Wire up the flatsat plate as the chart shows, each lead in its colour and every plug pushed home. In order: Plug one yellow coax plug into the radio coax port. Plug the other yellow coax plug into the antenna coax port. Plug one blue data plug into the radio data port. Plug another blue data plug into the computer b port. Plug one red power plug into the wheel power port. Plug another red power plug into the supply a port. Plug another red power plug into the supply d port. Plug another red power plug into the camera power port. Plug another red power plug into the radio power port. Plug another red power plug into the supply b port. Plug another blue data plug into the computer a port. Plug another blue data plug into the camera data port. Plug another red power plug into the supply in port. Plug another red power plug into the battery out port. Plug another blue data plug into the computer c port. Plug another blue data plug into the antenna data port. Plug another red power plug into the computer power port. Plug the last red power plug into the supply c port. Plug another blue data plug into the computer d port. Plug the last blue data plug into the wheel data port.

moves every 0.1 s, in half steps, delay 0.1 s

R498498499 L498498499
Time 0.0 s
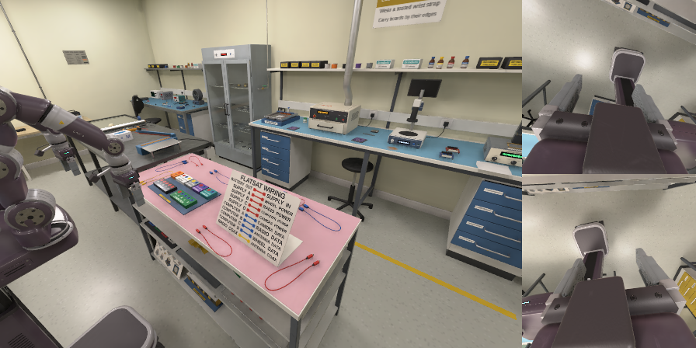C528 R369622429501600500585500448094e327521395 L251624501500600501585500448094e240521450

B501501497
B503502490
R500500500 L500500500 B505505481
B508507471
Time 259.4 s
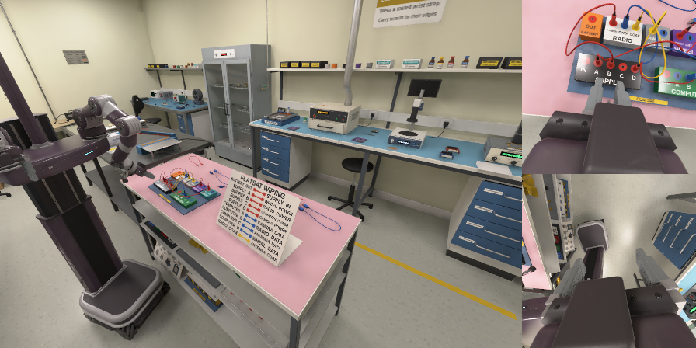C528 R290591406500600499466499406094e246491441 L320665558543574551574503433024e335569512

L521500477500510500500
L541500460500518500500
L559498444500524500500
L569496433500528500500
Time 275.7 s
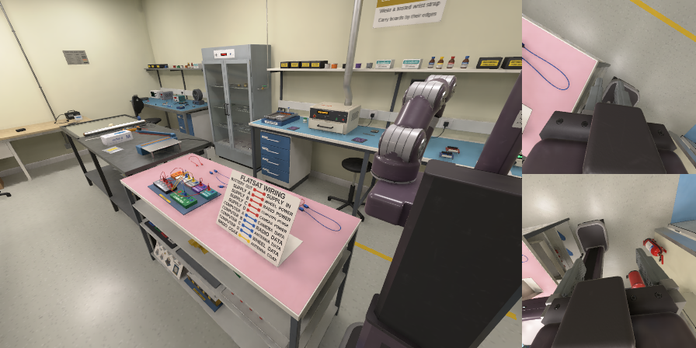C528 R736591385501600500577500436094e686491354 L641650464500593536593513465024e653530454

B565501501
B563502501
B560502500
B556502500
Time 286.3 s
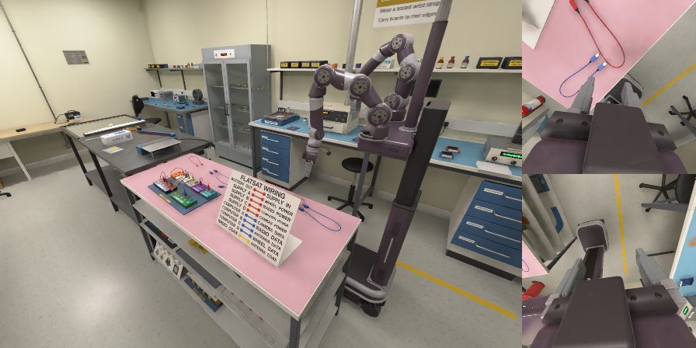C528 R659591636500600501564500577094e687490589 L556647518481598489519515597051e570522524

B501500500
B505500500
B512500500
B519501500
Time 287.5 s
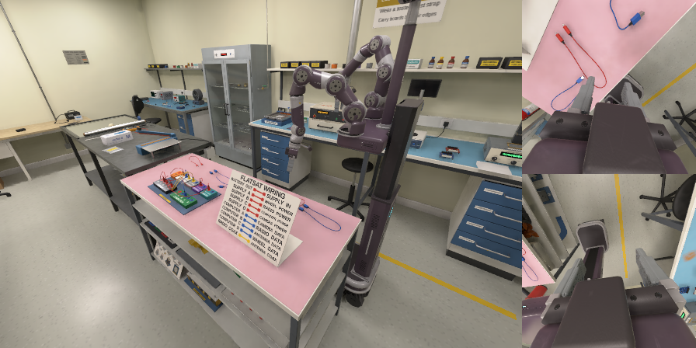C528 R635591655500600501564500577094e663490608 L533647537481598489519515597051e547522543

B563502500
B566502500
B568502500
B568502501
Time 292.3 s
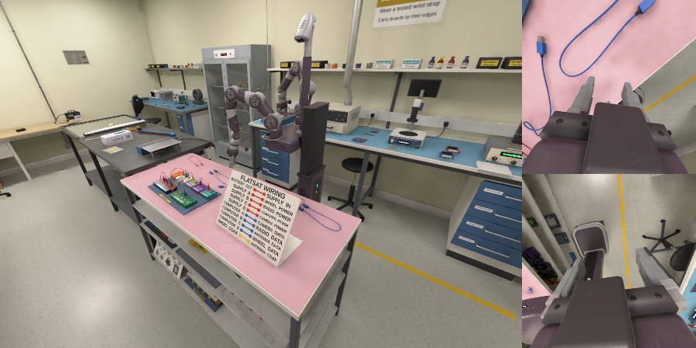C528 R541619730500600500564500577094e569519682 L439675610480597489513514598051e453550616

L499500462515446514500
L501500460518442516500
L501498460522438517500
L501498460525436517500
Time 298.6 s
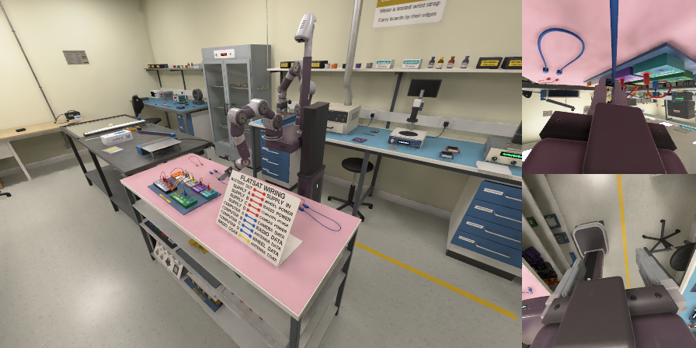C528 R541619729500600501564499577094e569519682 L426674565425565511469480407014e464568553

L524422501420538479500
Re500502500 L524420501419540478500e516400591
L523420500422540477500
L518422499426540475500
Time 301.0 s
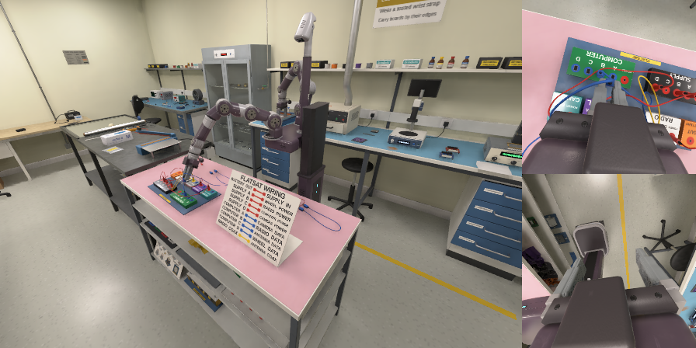C528 R540619730500600501564500577094e569519682 L375662540464582455422501563014e442565580

L491546495
L498534499
L503520500
L503510500
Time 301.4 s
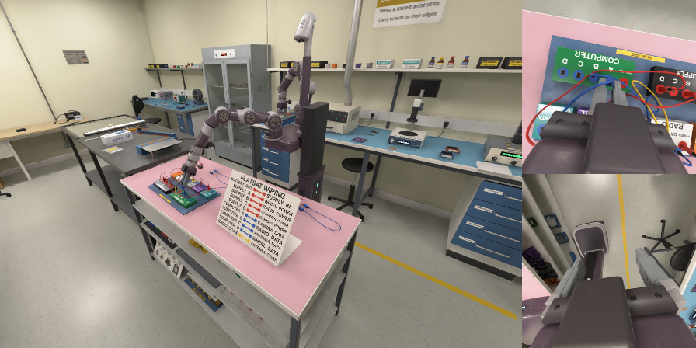C528 R541619730500600501564499577094e569519682 L371672539462582457426500567014e439575578

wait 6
L503496500
hold
hold
hold
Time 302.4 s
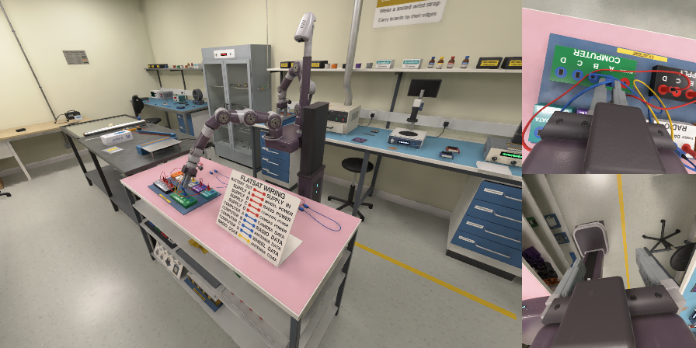C528 R541619730500600501564499577094e569519682 L371674538461582457426500567014e439576577

L495506496
L489512494
L491514495
L497510498
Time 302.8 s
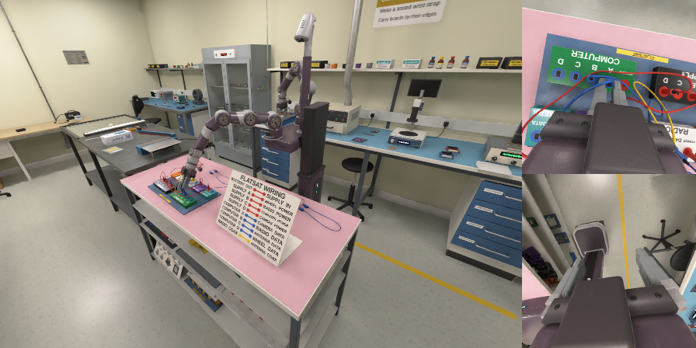C528 R541619730500600501564499577094e569519682 L370676538462582457426500567014e439579577

L501508498
L503508500
L504508501
L504508501
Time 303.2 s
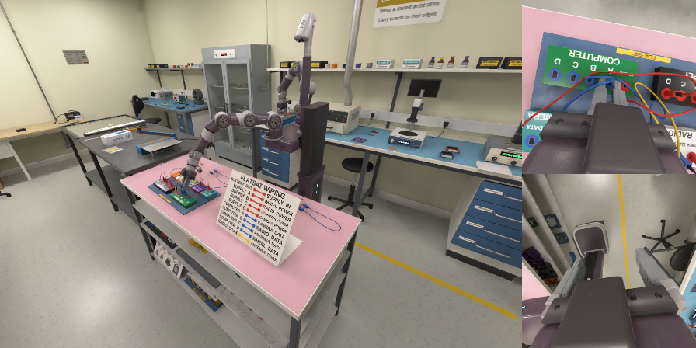C528 R541619730500600501564499577094e569519682 L369678537461582457426500567014e438582577

L504506501
hold
hold
L504510501
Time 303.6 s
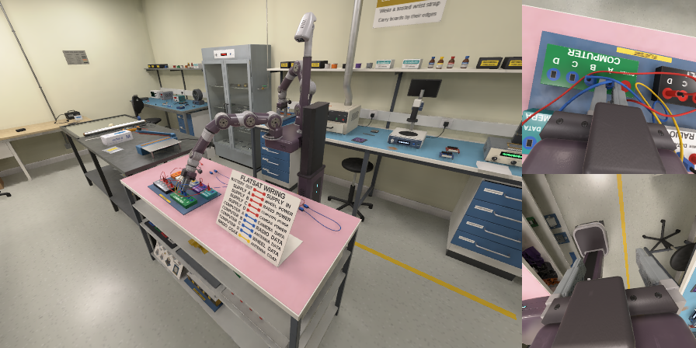C528 R541619730500600501564499577094e569519682 L369679537461581457426500567014e438583577

L504516501
L504518501
L504520501
hold
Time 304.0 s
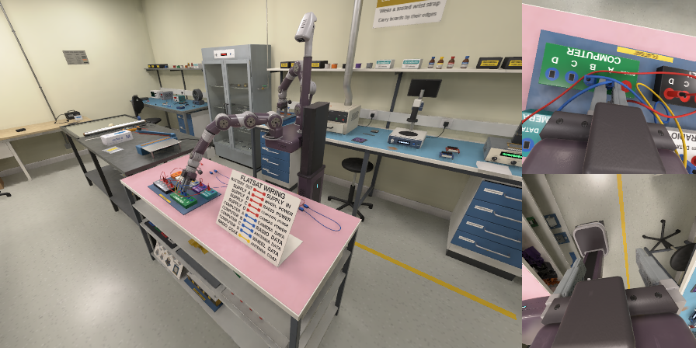C528 R541619730500600501564500577094e569519682 L369681537461581456426500567014e438585577

hold
L504512501
hold
hold
L504506501
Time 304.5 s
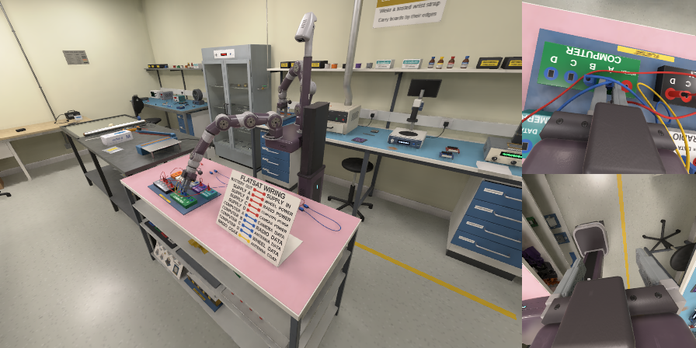C528 R541619730500600501564500577094e569519682 L369681537461581456426500567014e438586577

L504502501501500498515
L504500501501500498512
hold
hold
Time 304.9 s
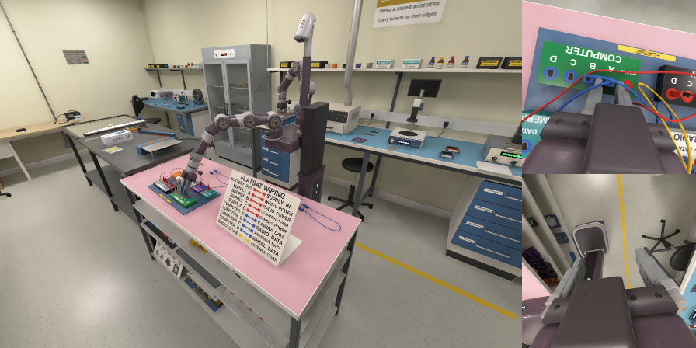C528 R540619730500600501564499577094e569519682 L369682537461581457426500567026e438585577

L504494501
L506486505
L511476511
L518462519
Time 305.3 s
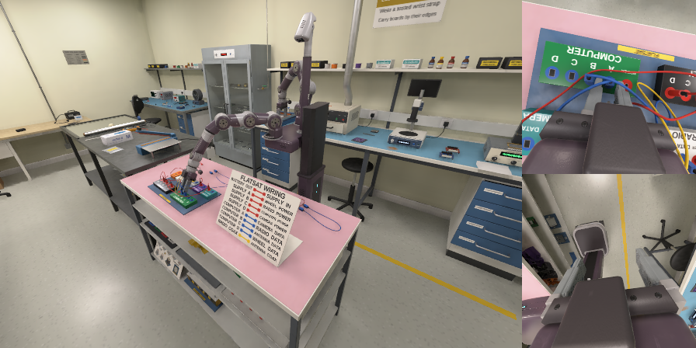C528 R541619730500600501564499577094e569519682 L370680538461582457426500567026e438584577

L524450524
L530444530
L531442532
L531444529
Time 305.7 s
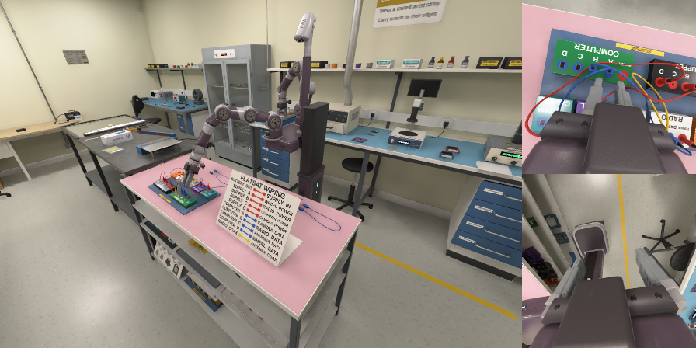C528 R541619730500600501564499577094e569519682 L374670543461581457426500567026e440572580

L528448526
L523460520
L517474513
L510486507
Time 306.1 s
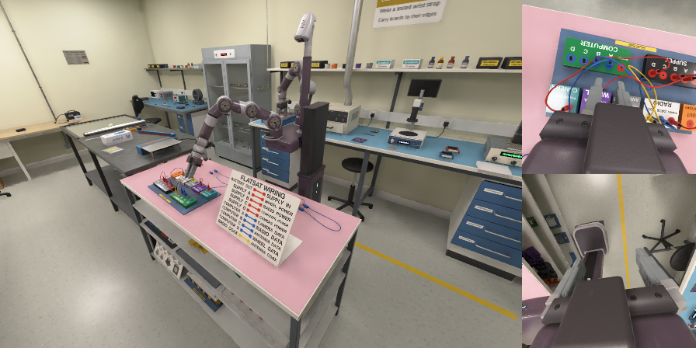C528 R541619730500600501564499577094e569519682 L379661548461581457426500567026e443560583

hold
hold
L503498500
hold
B504499501
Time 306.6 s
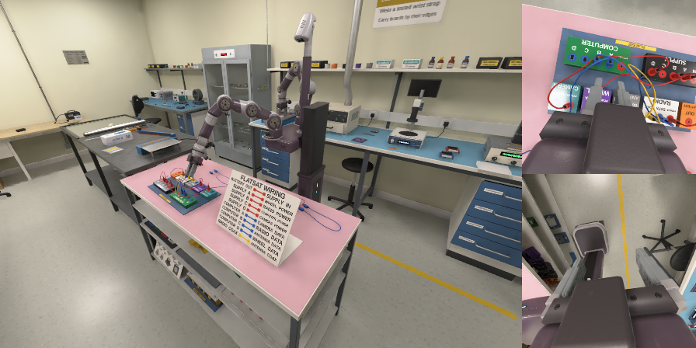C528 R540619730500600501564499577094e569519682 L380660549461582457426500567026e444558584

B510497504
B518494507
B526492509
B533490511
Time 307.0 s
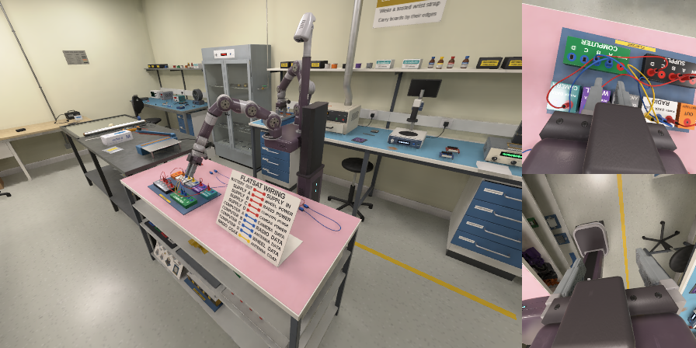C528 R538619732500600501563499578094e567519686 L379660550462582457425500566026e442558586

B539488514
B545486517
B551484519
B556483520
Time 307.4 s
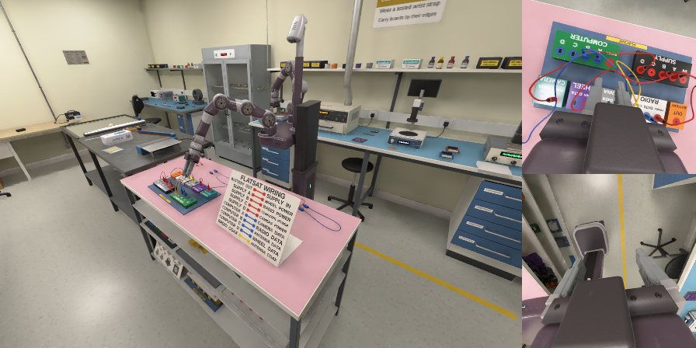C528 R524619746500600501560499580094e555519701 L372660557464582455422500563026e434558596

B561482521
B564481523
B567480524
B569479525
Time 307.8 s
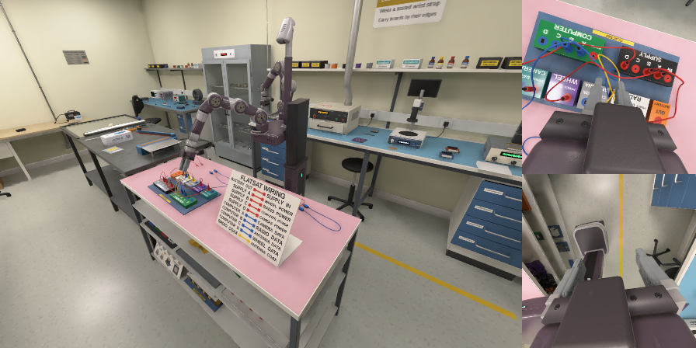C528 R502619766500600501555499584094e535519722 L362660568466582453419500558026e422558610

B570479525
B570479525
B569480525
B568480525
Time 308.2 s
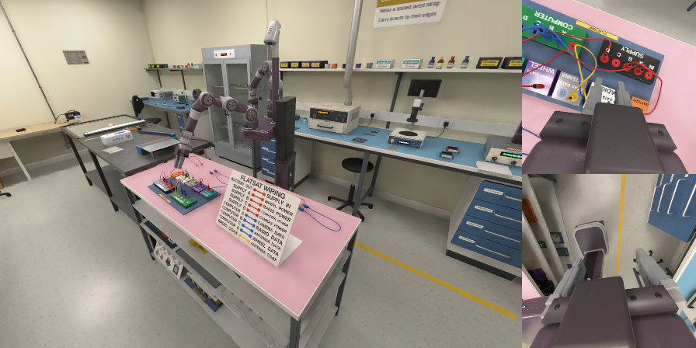C528 R474619787500600501548499588094e511519746 L350660579470582451414500552026e406558626

B566480524
B563481522
B559482521
B554484520
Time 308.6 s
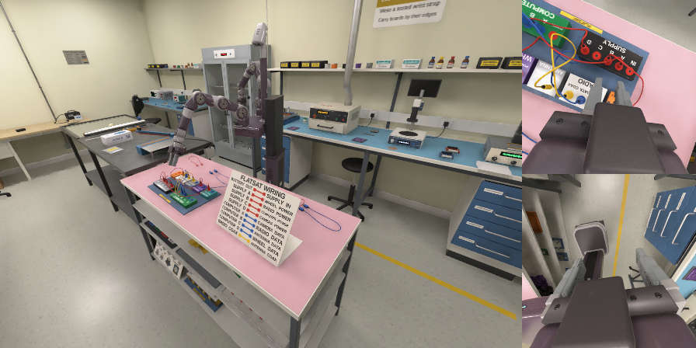C528 R446619805500600501542499591094e486519767 L337660589474582449411500546026e390558639

B548485518
B543487515
B537489513
B529491511
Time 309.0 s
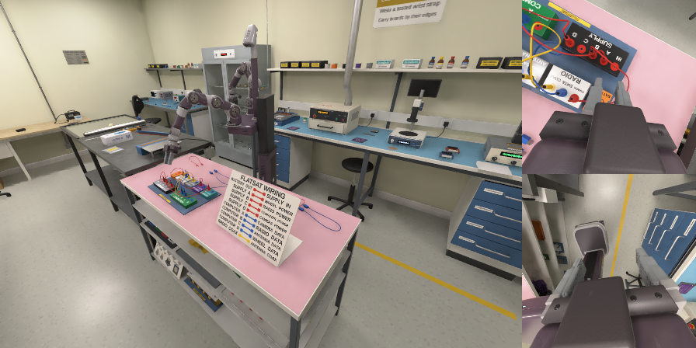C528 R424619818500600501537499593094e466519781 L327660596477582447409500541026e377558649

B522493508
B515495505
B507498502
hold
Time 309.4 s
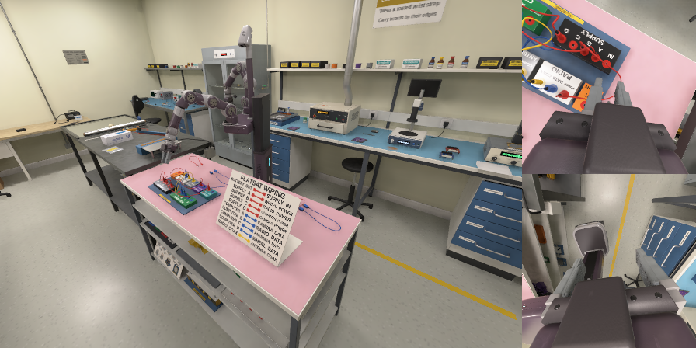C528 R413619823500600500535499594094e457519787 L322660599478582447408500538026e371558653

hold
hold
hold
hold
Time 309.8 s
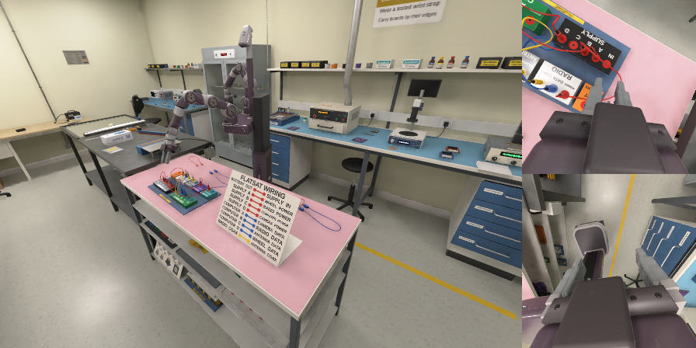C528 R414619823500600501535499594094e456519788 L322660599478582447408500538026e371558653

hold
hold
hold
L515498505501492502526
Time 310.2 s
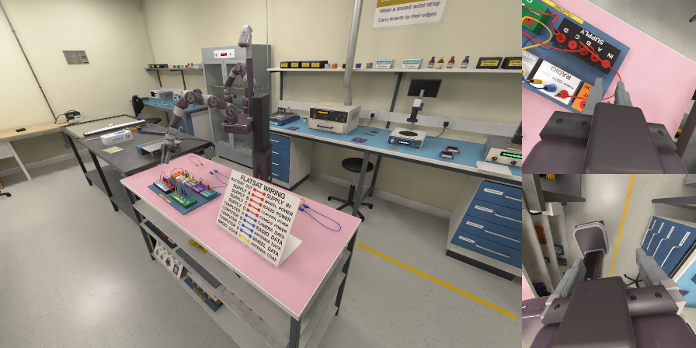C528 R413619823500600501535499594094e456519788 L322660599478582447408500538026e370558653

L531498511505482504500
L554500520509468506500
L575502528510456508500
L590504532510446508500
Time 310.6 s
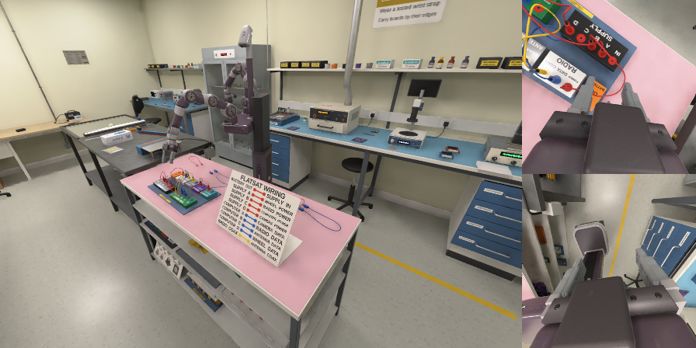C528 R413619823500600501535499594094e456519788 L327660601482583447404496526052e372556654

L596506533508442509500
L598506534507440510500
L599506531505440508500
L597506521501438509500
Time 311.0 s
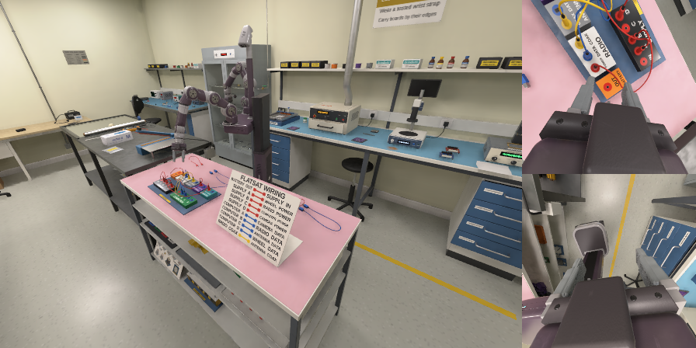C528 R413619823500600501535499594094e456519788 L346662608497586449402488486052e375551655

L596506509498434511500
L598506494494430513500
L599508484492428513500
L597508477488426515500
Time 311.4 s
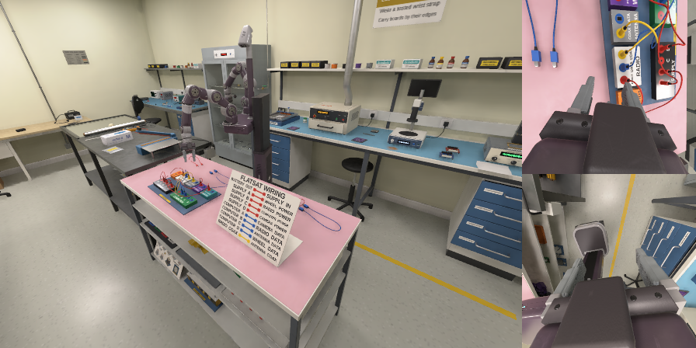C528 R413619823500600501535499594094e456519788 L366663609513586451421479443052e379550653

L596506476484424515500
L596506476479424516500
L596506476478424514500
L596506476476426515500
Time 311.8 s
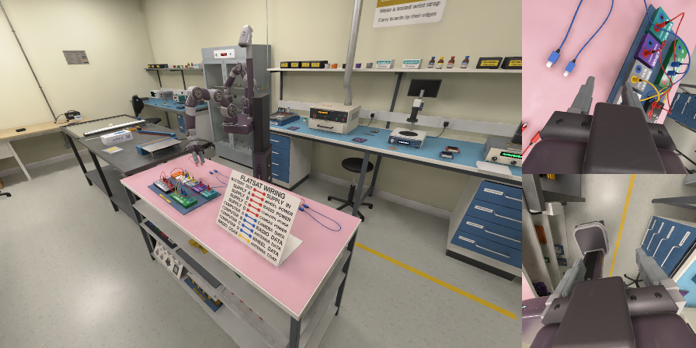C528 R413619823500600501535499594094e456519788 L386665604529584454465465413052e385552647

L595506477474426515500
L595506477469424515500
L595506477467424515500
L595506477467426515500
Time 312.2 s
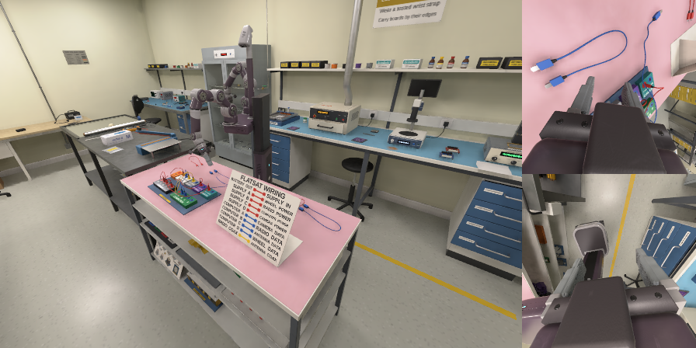C528 R413619823500600501535499594094e456519788 L406667598544580459519448417052e393555639

L593506478464426514500
L593506478460426512500
L592506476457426511500
L590504473454428510500
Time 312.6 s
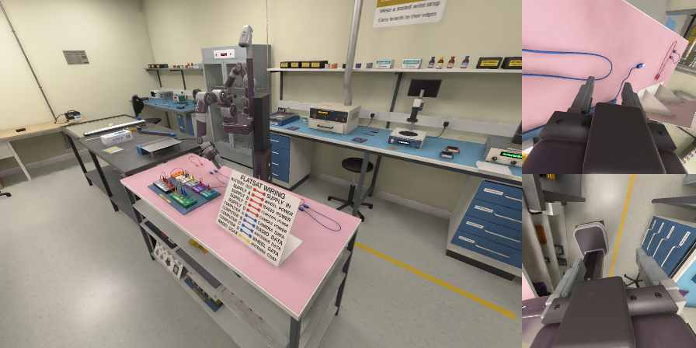C528 R413619823500600501535500594094e456519788 L426669593555576466562435455052e403560632

L586504468450430511500
L576506456445432511500
L566504443439436513500
L558504431435440514500
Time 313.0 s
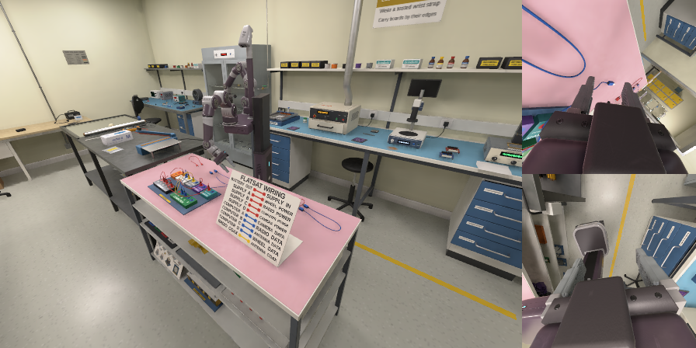C528 R414619823500600501535500594094e456519788 L444671585565571472576437516052e413566627

L554504425432442513500
L552504421429444512500
L551504424431448511500
L546512435440456510500
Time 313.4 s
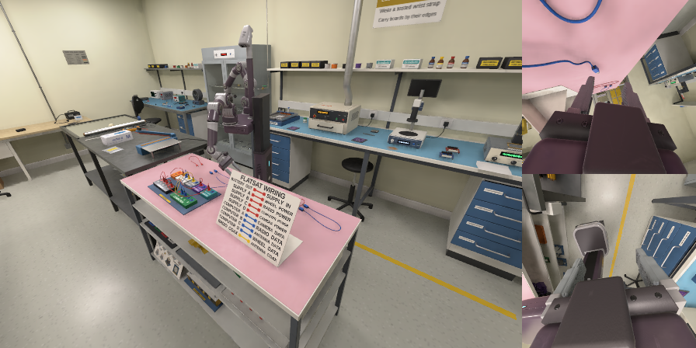C528 R414619823500600501535500594094e456519788 L456672569570564469562466571052e420576622

L538520449452468510500
L527524468470482505500
L518524484487494501500
L508516495
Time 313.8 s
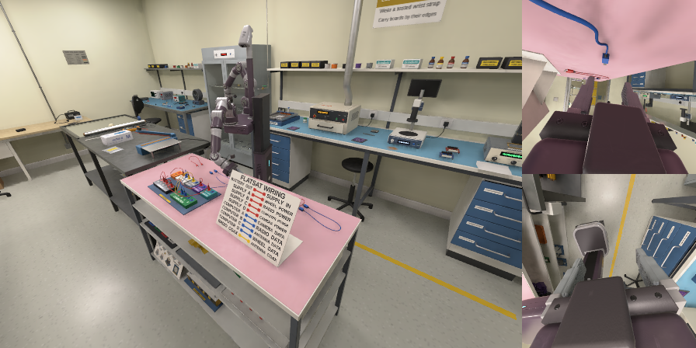C528 R414619823500600501535500594094e456519788 L464676558574558467542498591052e424588619

L503506501497500499500
L501500502
hold
hold
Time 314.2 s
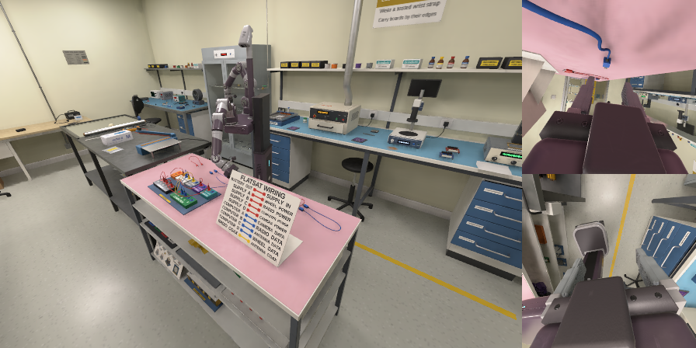C528 R414619823500600501535499594094e456519788 L465678557575557466541500591052e425591619

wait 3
L497498502
hold
hold
L499498503
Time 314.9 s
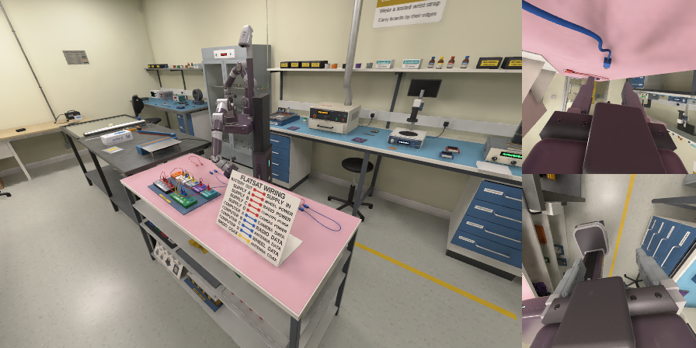C528 R414619823500600501535499594094e456519788 L465678557575557466541500591052e425591619

hold
L501500502500500500474
L507506496
L515512490
L522522483
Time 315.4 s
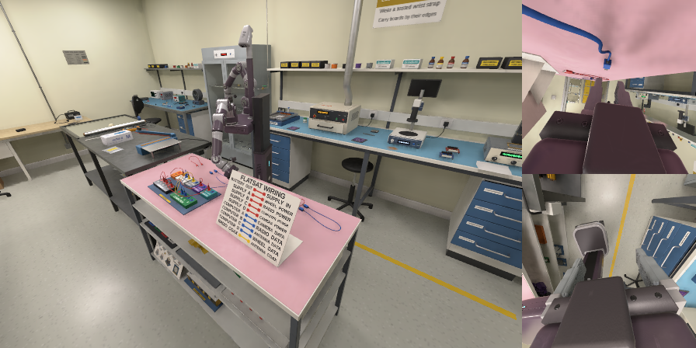C528 R414619823500600501535499594094e456519788 L466680556575557467541500591026e425592619

L527530480
L524532485498502501500
L515530490
L508526497
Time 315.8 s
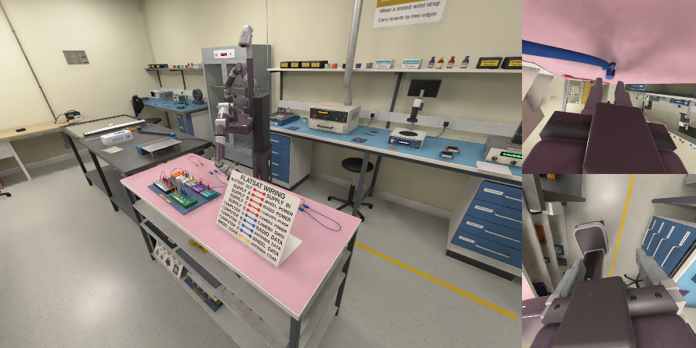C528 R414619823500600501535499594094e456519788 L471686552575557466541500591026e428600618

L503520501
L501512502
L499506503
L498504501
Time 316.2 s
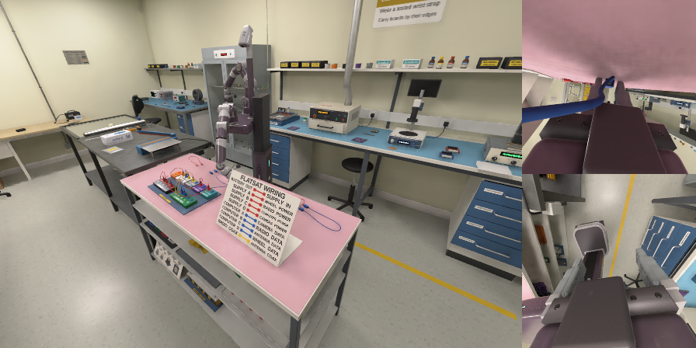C528 R414619823500600501535499594094e456519788 L472690552575557466542500591026e429606618

hold
hold
L498502501
L498498501503500501475
hold
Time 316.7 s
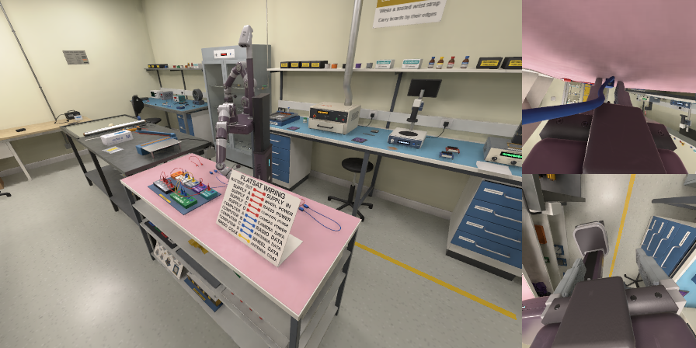C528 R414619823500600501535499594094e456519788 L472690552575557466541501591025e429606618

hold
L499498503
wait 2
L499488503
L499474503
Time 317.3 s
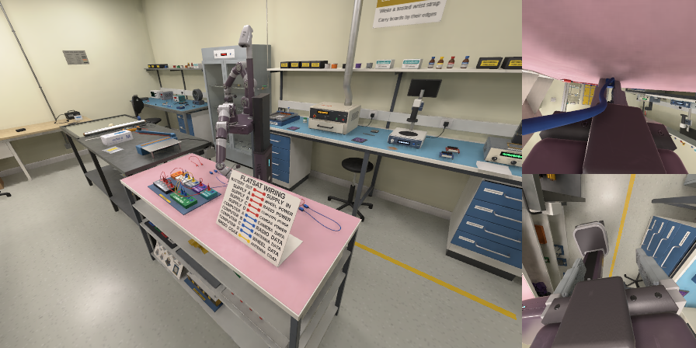C528 R414619823500600501535499594094e456519788 L472690552575557466542500591014e429606618

L498454501502504499500
L498442501506510494500
L494440499515524486500
L490446495523540480500
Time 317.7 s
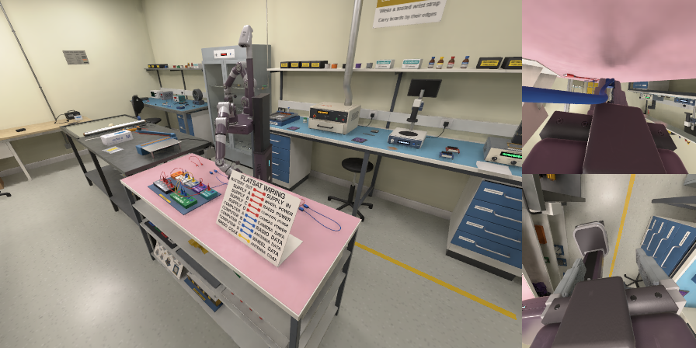C528 R414619823500600501535499594094e456519788 L471682552574557464545498589014e429597618

L486452493529554474500
L485458491533562469500
L483462492533564469500
L480462491530562473500
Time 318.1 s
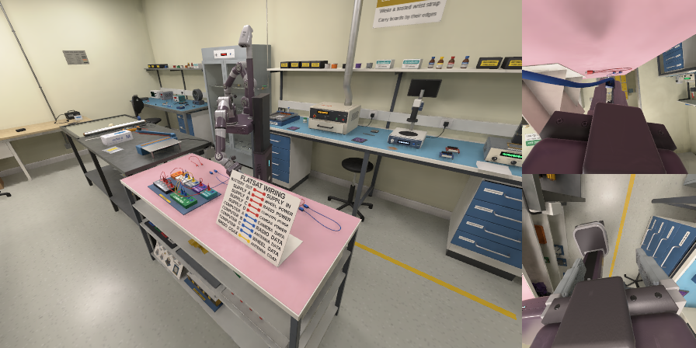C528 R414619823500600501535499594094e456519788 L469672550568552449571470564014e430586620

L478462492527562475500
L480464494524562475500
Re500502500 L480464494521560474500e525454513
L480464494519558474500
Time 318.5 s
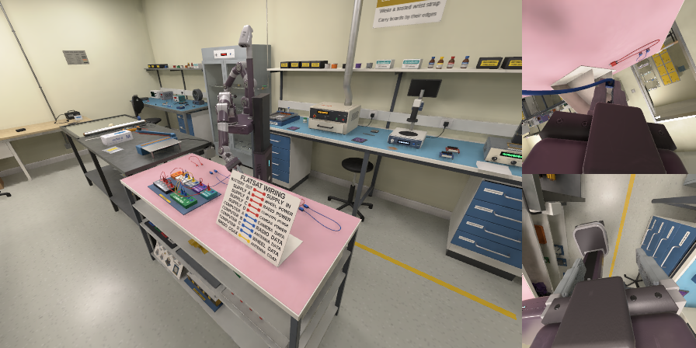C528 R414619823500600501535499594094e456519788 L464664548551552432581445519014e433575624

L478464492517558475500
L477466494514558474500
L472470494511560474500
L467478493509562473500
